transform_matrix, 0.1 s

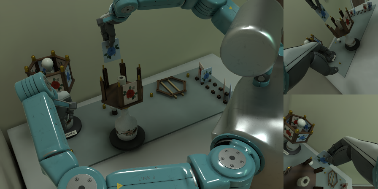R 619 -85 422, 6 -4 -100, 87 -50 7, 0, tips 16 39 124, 24 53 125, 7 52 125. L 579 220 313, 0 0 -100, -50 87 0, 34, tips 15 -22 124, 24 -71 125, 7 -71 125. Base. Camera 2 682 927, 43 -67 -60, -86 -51 -5
right matrix: 0.497 0.866 0.060 0.619 0.868 -0.496 -0.036 -0.085 -0.001 0.070 -0.998 0.422; gripper: 0.000; thumb: 0.016 0.039 0.124; index: 0.024 0.053 0.125; middle: 0.007 0.052 0.125
left matrix: -0.868 -0.497 0.003 0.579 -0.497 0.868 -0.001 0.220 -0.001 -0.003 -1.000 0.313; gripper: 0.034; thumb: 0.015 -0.022 0.124; index: 0.024 -0.071 0.125; middle: 0.007 -0.071 0.125
base: 0.000 0.000 0.000

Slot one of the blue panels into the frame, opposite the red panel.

right matrix: 0.493 0.868 0.060 0.619 0.870 -0.492 -0.036 -0.085 -0.001 0.070 -0.998 0.420; thumb: 0.016 0.049 0.120; index: 0.023 0.049 0.124; middle: 0.006 0.047 0.122
left matrix: -0.868 -0.496 0.003 0.579 -0.496 0.868 -0.001 0.220 -0.002 -0.002 -1.000 0.313; thumb: 0.016 -0.022 0.124
